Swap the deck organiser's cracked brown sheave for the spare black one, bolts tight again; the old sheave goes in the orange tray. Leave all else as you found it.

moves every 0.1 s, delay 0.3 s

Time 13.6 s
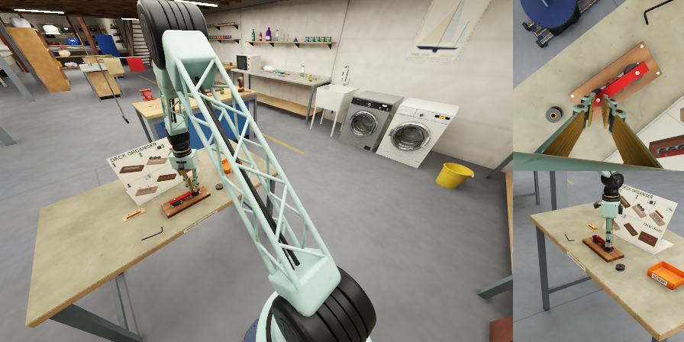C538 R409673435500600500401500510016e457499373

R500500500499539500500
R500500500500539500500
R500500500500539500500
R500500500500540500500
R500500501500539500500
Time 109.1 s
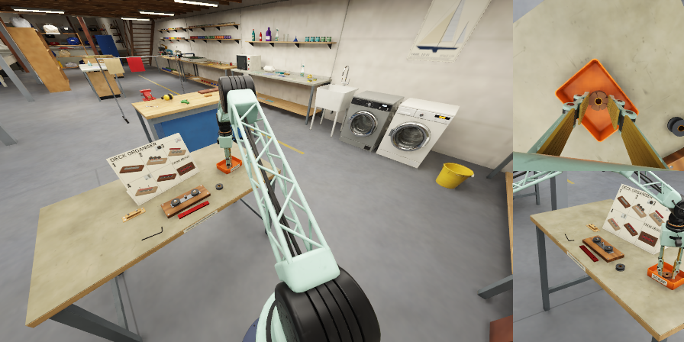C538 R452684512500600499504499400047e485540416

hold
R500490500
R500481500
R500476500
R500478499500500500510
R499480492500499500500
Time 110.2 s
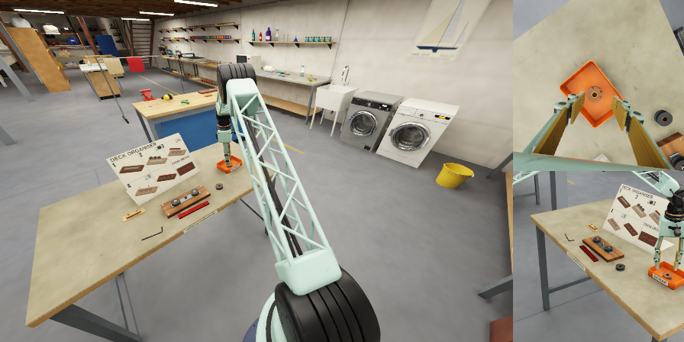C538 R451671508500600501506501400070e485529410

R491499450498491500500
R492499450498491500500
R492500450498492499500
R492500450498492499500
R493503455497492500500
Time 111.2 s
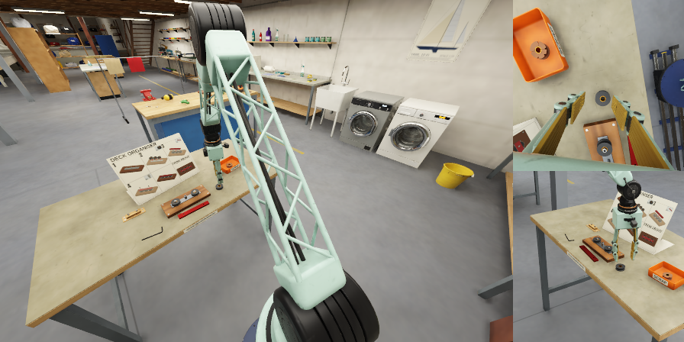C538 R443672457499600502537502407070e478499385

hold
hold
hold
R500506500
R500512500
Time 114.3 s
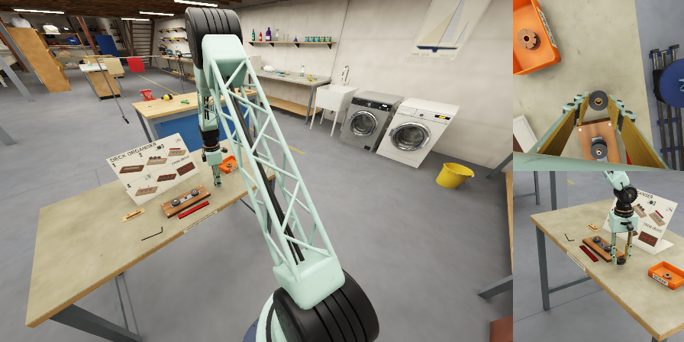C538 R441675453500600501539501408045e476501387

R456499470499490500500
R456499470500490501500
R457500471499490501500
R458500471499490501500
R460501474499491501500
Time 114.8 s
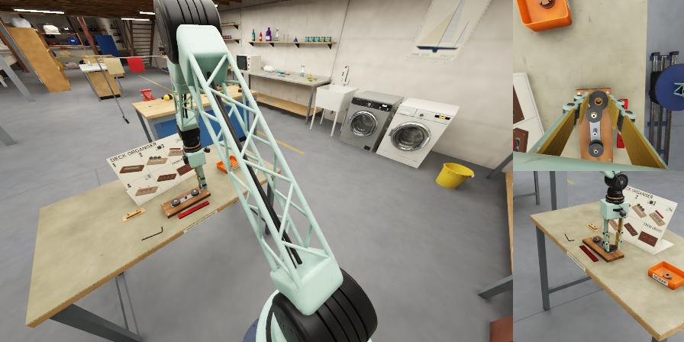C538 R420670439501600501554500416045e465497376

R471503481499493502500
R484506490499496502500
R493506496
R497504498
hold
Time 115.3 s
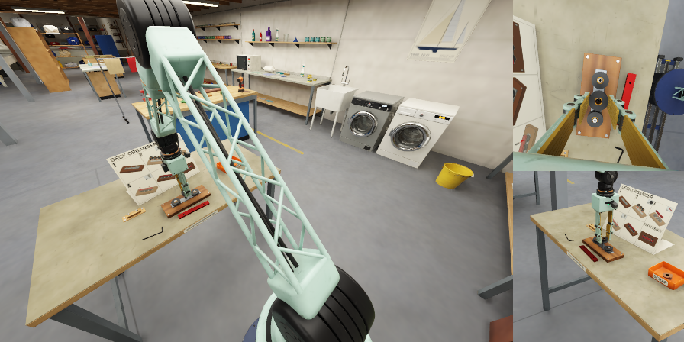C538 R400671426501600501567500426045e452498367

hold
hold
hold
hold
R500501500
R500503500
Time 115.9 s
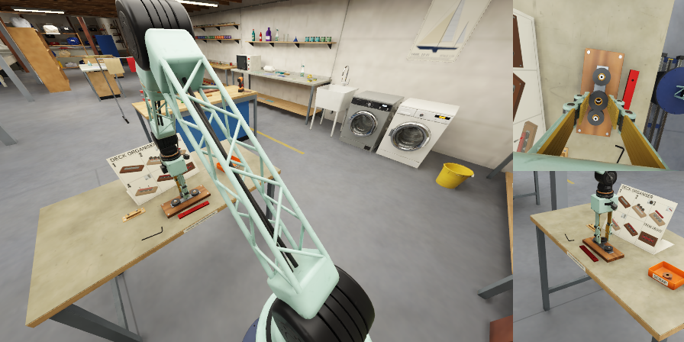C538 R399672425500600500567500426045e451499367

R500505500
R500505500
R500504500
R500504500
R500505500
R500505500
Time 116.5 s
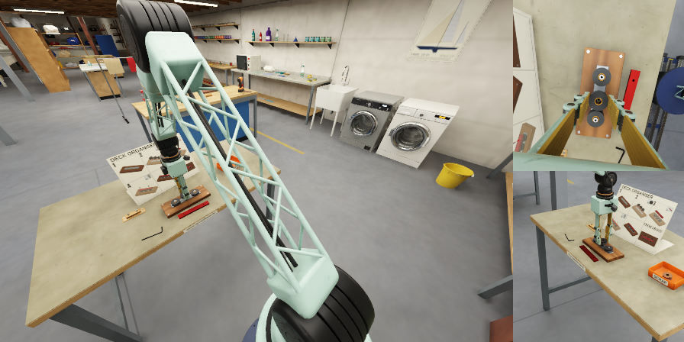C538 R399675425500600500567500426045e450500368

R500505500
R500505500
R500505500
R500505500
R500505500
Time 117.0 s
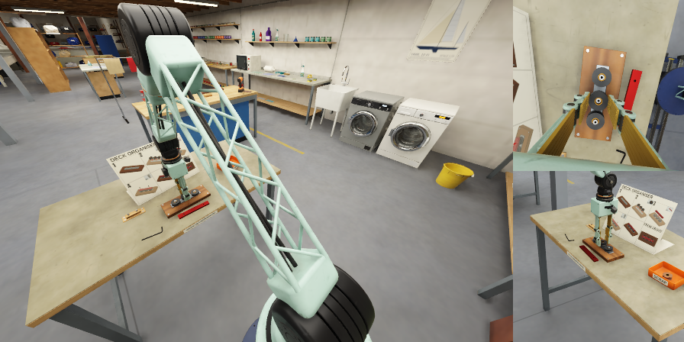C538 R399677425500600500567500426045e449502369

hold
R500500500
R500500500
hold
hold
hold
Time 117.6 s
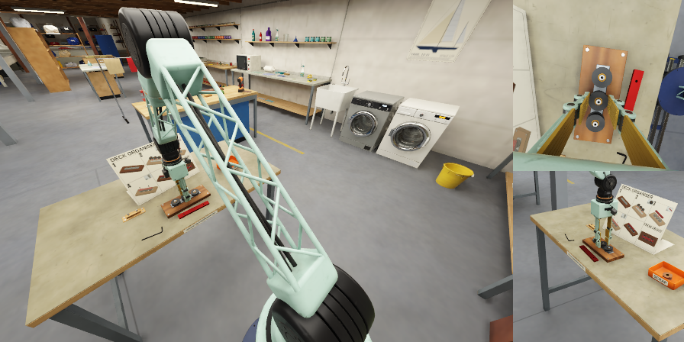C538 R399679425500600500567500426045e449503370

hold
R500500500500500500518
hold
hold
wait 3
R500490500
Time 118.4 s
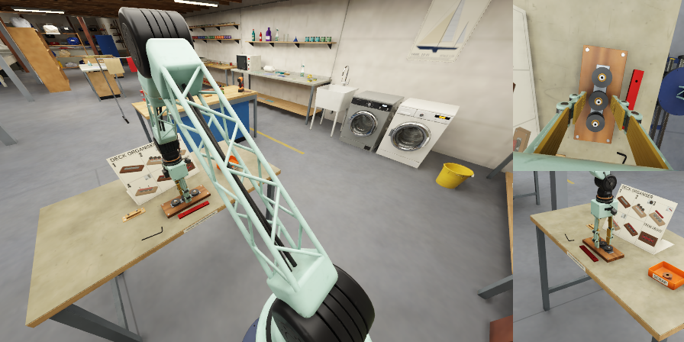C538 R399679425500600500567500426064e449503370

R501481498500500500472
R508478491
R515483484500502500500
R525490474500503499500
R531498467500504499500
R528508469499504499500
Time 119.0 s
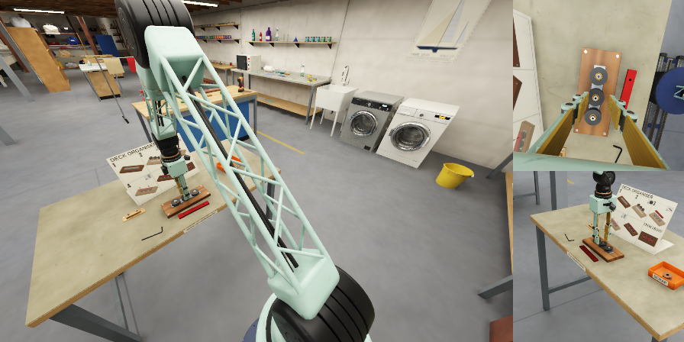C538 R401672423499600500567500426043e451498367

R521515478
R511519489498501499500
R504517496
R501512499
R500507500
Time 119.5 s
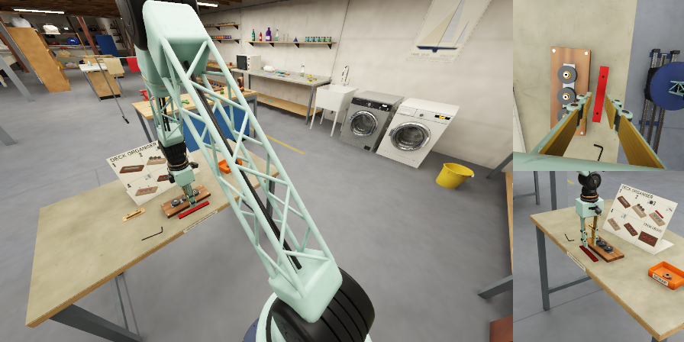C538 R414675409499600501562501422036e456490361

R500502500
hold
hold
hold
R500504500
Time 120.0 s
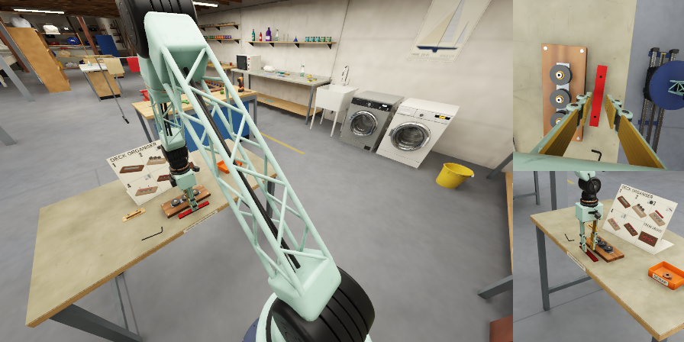C538 R415679408500600500562500422036e454493364

R500508500
R500510500
R500509500
R500509500
R500509500
hold
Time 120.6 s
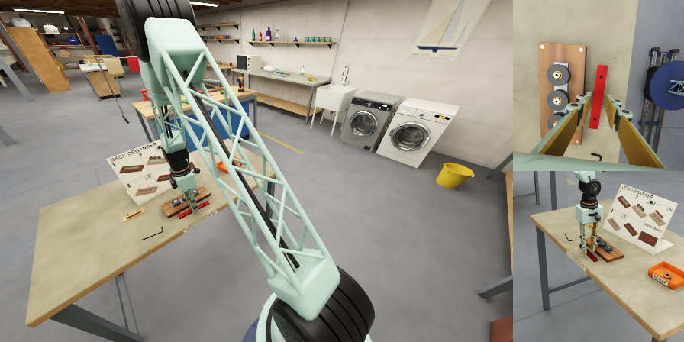C538 R415683408500600499562499422036e453495365

hold
hold
R500500500501500500465
hold
hold
hold
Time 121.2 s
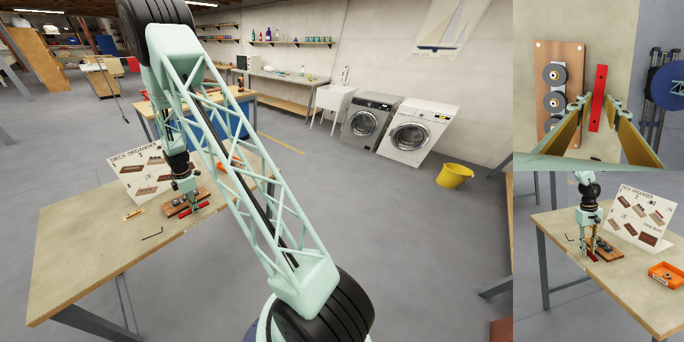C538 R415685408500600500562500422035e452497366

hold
hold
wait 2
R499491500
R499480501
R497472504
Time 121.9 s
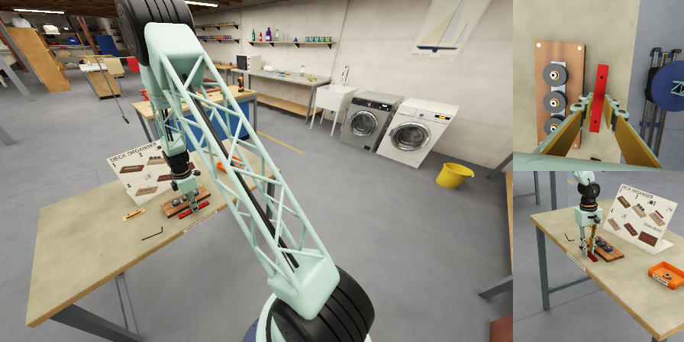C538 R415685408500600500562500422025e452497366

R492472509
R484478517499498499500
R477485525499497500500
R472494529499496500500
R473499529500496501500
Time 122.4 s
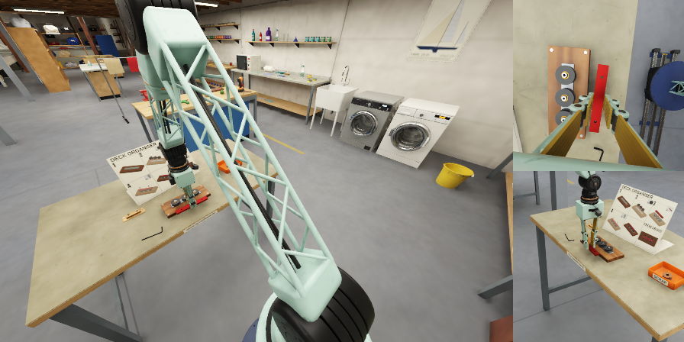C538 R413675410500600501562501422025e456491362

R479504522
R488507513502499501500
R495504506
R499502501
R500500499501500501500
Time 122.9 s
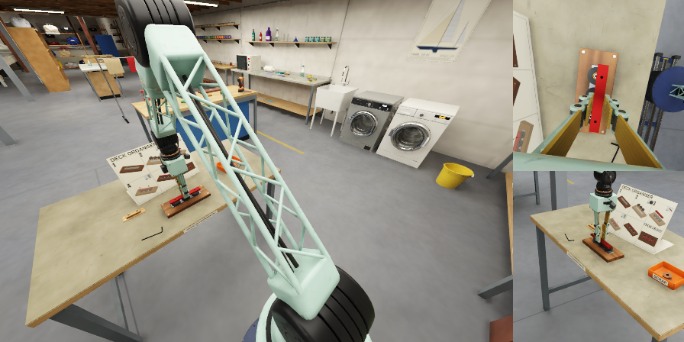C538 R400671424501600498567498426025e451498367

hold
hold
hold
R500501501
R500503501
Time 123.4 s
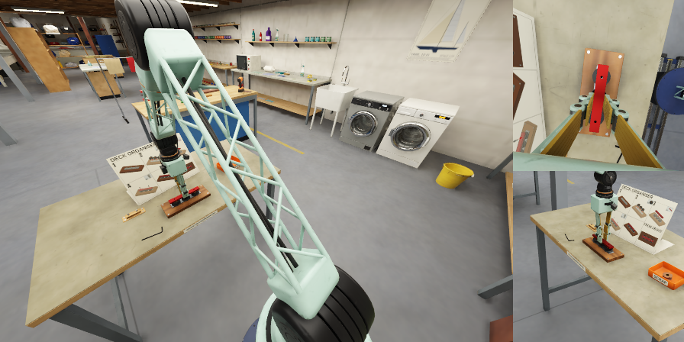C538 R399673425500600500567500426025e450499367

R500505500
R500505500
R500504500
R500502500
hold
hold
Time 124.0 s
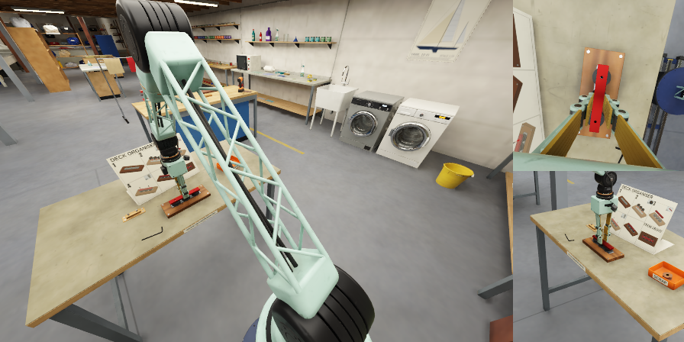C538 R399674425500600500567500426025e450500368

R500500500
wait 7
R500500500500500500519
hold
hold
hold
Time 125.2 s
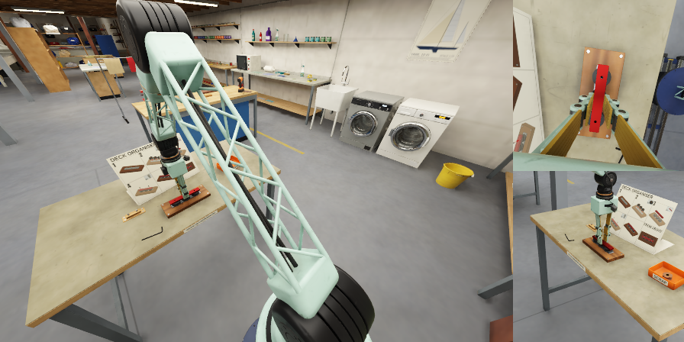C538 R399675425500600500567500426025e450500368

hold
hold
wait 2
R499489499
R494480498500499500476
R480481492500496500500
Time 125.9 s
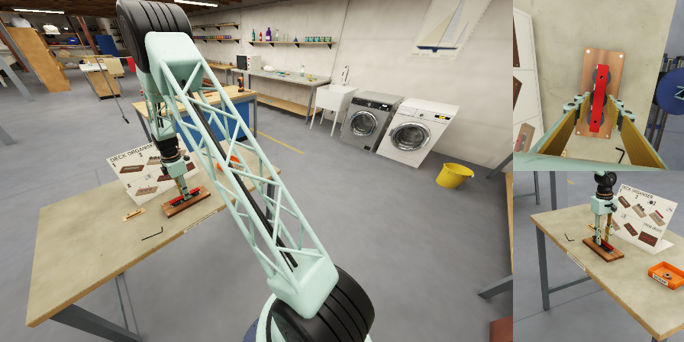C538 R399675425500600500567500426044e450500368

R465492486500493500500
R455498481500491499500
R453499480500490500500
R452501480500490500500
R452501480500490501500
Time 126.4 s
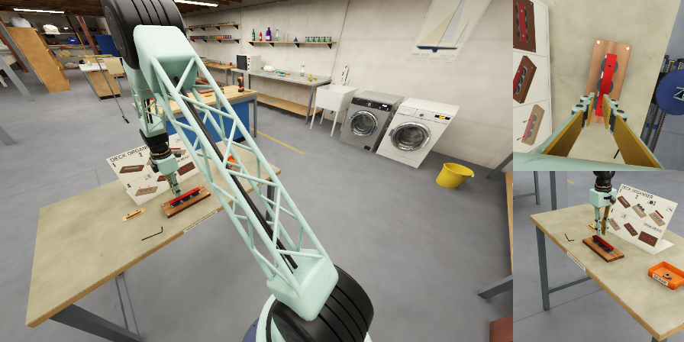C538 R388668421500600500572500431020e448498363

R451500480500490501500
R452501480500491501500
R451501480500491502500
R452501480499490502500
R452500481499490502500
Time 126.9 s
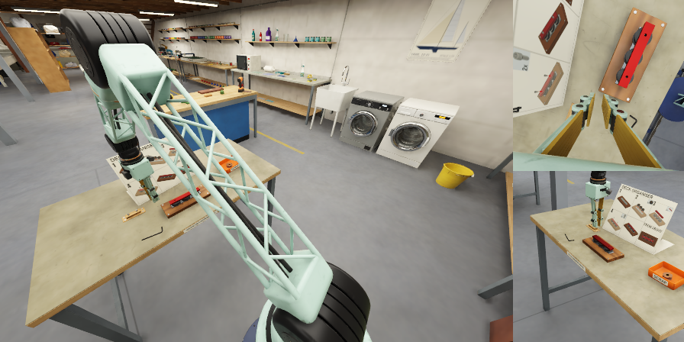C538 R361668410501600500584499446020e432505355

R454502481500491502500
R462509484500492502500
R473516489500494502500
R485519495
R496517498
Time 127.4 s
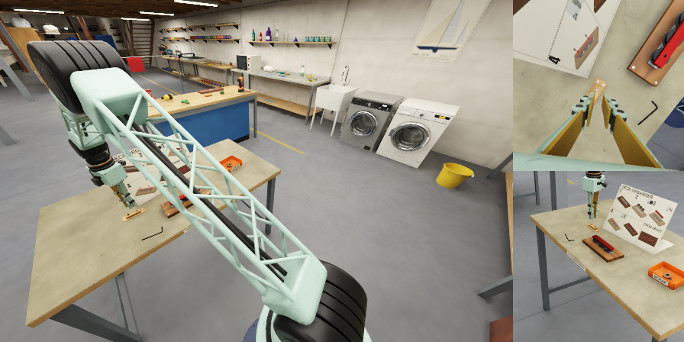C538 R336668399501600500592499462020e418515348

R500512500
R501507500500500501500
R501503500
hold
hold
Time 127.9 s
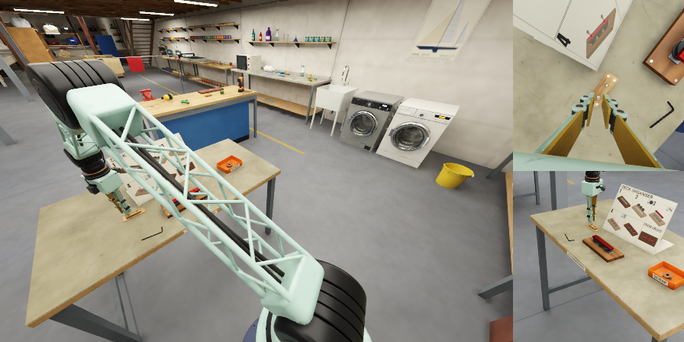C538 R330676397500600500594500466020e412523347

hold
R500505501
R500510501
R499513501
R500510500
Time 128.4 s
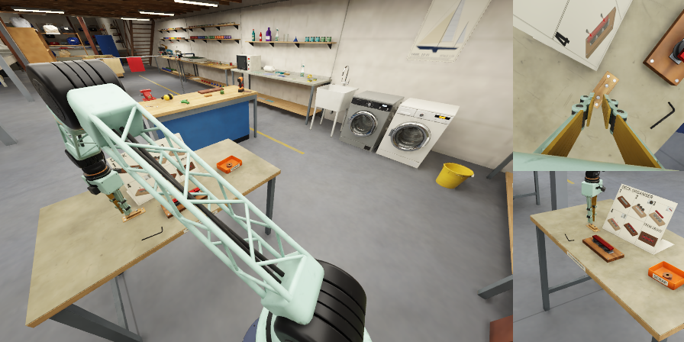C538 R330677397500600500594500466020e412523347

R500505500
hold
R500500500
R500500500500500500480
hold
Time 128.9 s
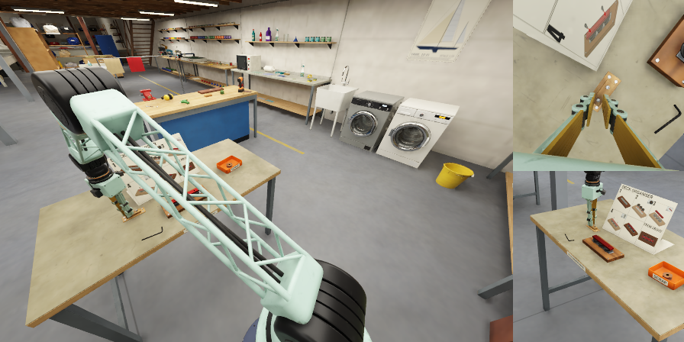C538 R330682397500600500594500466020e411526348

hold
hold
hold
hold
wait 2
R500488500
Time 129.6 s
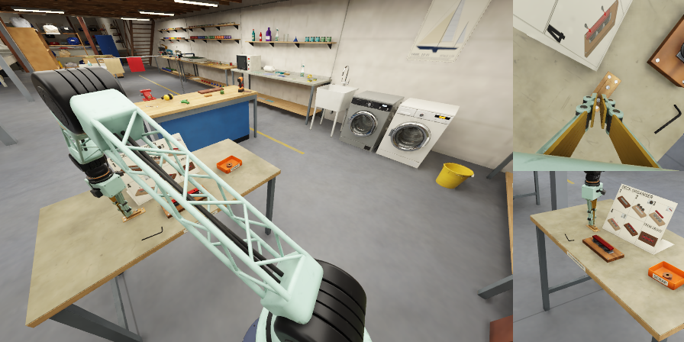C538 R330682397500600500594500466007e411526348

R501475500
R506466502
R513469506500499500500
R526476513499496500500
R538484518499492499500
R546494522499491499500
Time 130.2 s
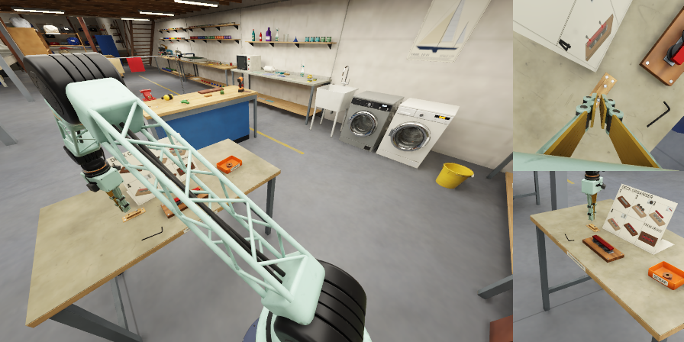C538 R332671398499600501594501466007e414520347

R548498523499492499500
R549500524500492498500
R549500524500491498500
R550500523500491498500
R549500523500492499500
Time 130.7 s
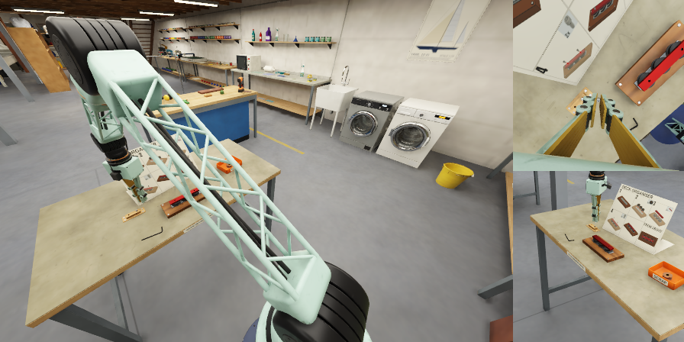C538 R354665409498600500598502479007e428508352

R549500523500492498500
R549500524500492498500
R549499524500492498500
R549499523501492499500
R547501522501492499500
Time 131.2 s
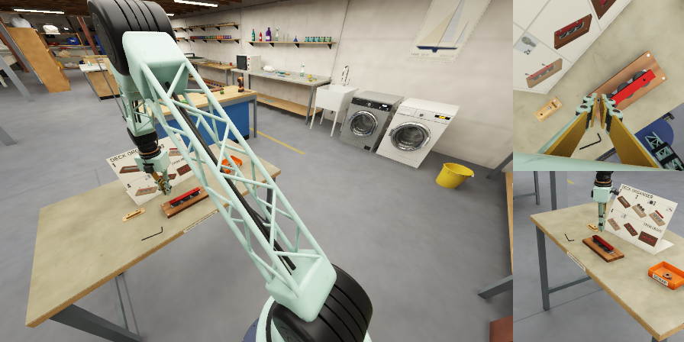C538 R381665422499600500600501496007e442500361

R544501521500492498500
R531505515500495498500
R516509508500497498500
R506509503
R503504501
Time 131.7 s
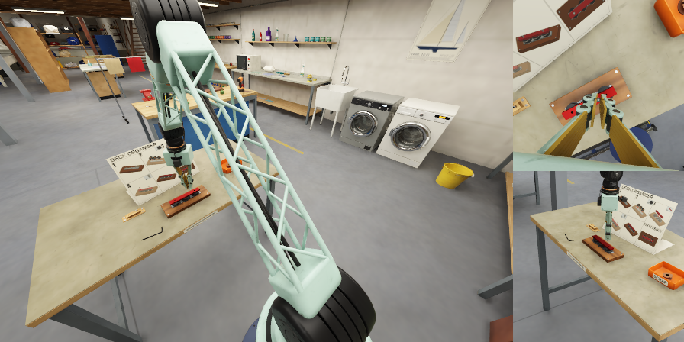C538 R406666434498600499599502511007e457496369

R501501500
hold
hold
hold
hold
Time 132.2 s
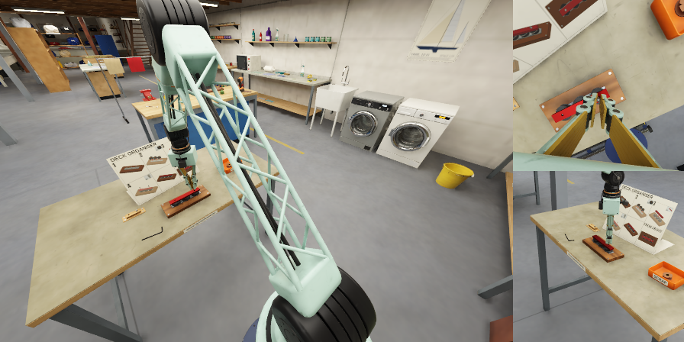C538 R410669435500600500599500513007e458497372

hold
R501501500
R501503500
R500505500
R499506500
R500506500
R500506500
R500505500
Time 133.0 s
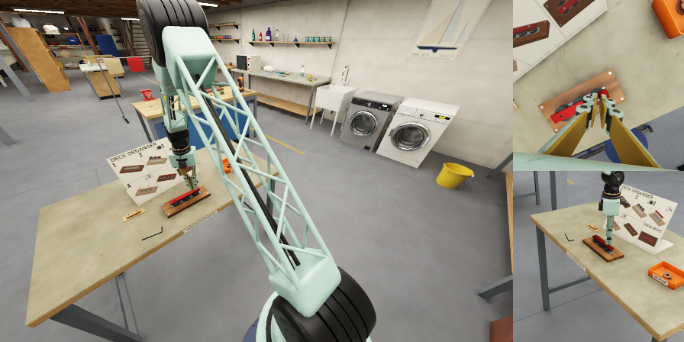C538 R410670435500600500599500513007e458498372

R500503500
R500500500
hold
hold
hold
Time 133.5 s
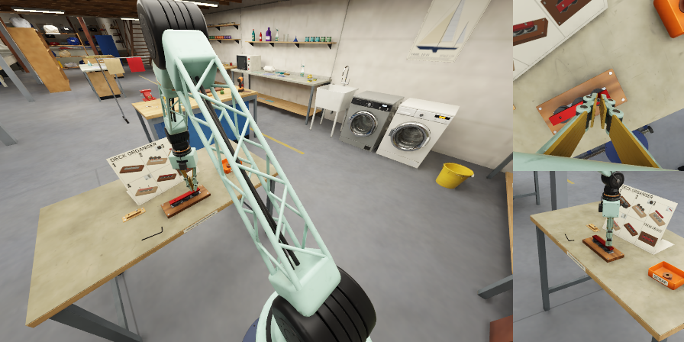C538 R410672435500600500599500513007e457499373

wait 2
R500500500500517500500
R500501500500534500500
R500501500500540500500
R500501500500540500500
R500501500500540500500
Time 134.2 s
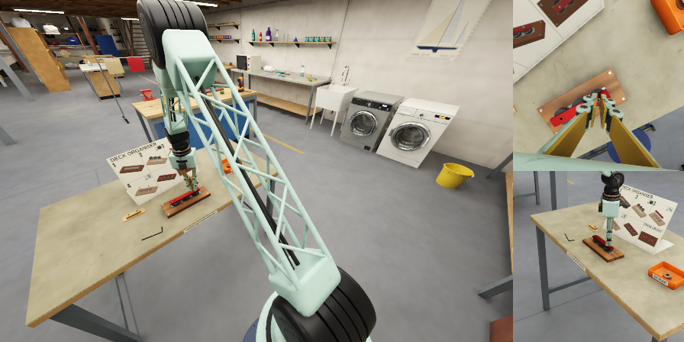C538 R410672435500600500600500502007e457499373

R500501500500540500500
R500501500500540500500
R500501500500540500500
R500501500500540500500
R500501500500540500500
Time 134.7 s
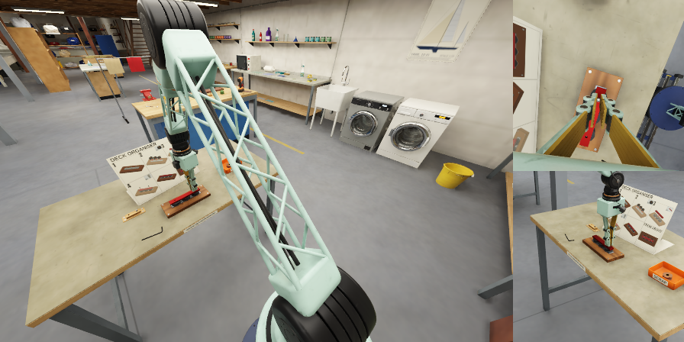C538 R410672435500600500573500432007e457499373

R500501500500540500500
R500501500500540500500
R500501500500540500500
R500501500500540500500
R500501500500540500500
